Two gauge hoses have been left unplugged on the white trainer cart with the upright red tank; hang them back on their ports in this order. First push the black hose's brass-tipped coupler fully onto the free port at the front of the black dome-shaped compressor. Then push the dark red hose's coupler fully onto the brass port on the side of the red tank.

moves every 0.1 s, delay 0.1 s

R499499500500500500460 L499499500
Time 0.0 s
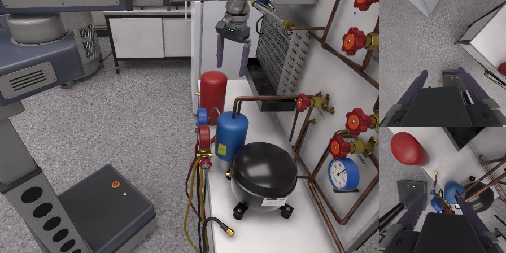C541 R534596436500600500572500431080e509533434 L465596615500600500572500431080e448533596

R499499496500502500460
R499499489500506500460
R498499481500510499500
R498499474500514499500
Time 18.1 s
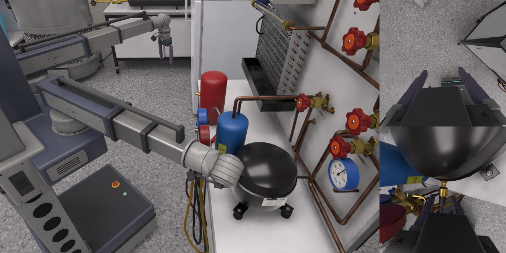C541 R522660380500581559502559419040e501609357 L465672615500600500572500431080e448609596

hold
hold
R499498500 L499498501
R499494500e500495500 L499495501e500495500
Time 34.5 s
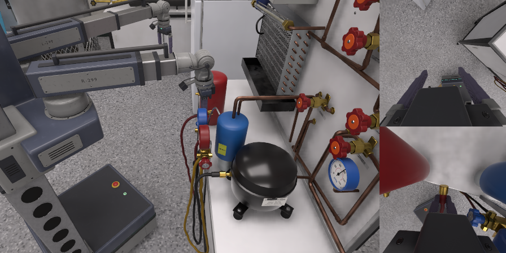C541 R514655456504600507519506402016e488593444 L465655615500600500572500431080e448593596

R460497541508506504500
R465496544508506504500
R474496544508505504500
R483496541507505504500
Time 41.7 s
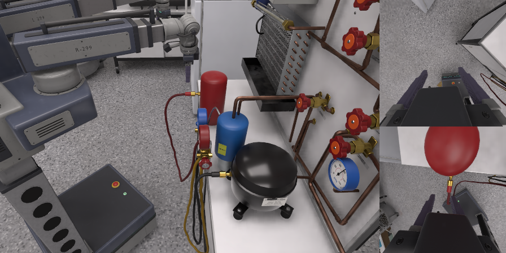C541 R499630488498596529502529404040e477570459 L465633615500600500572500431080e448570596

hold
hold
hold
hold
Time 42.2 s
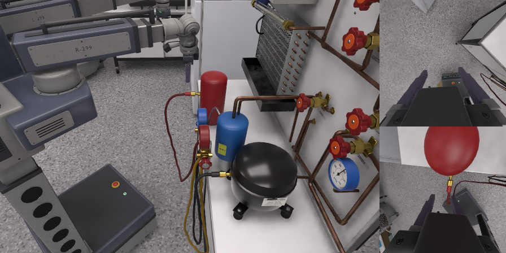C541 R499630488498596529502529404040e477570459 L465633615500600500572500431080e448570596

done
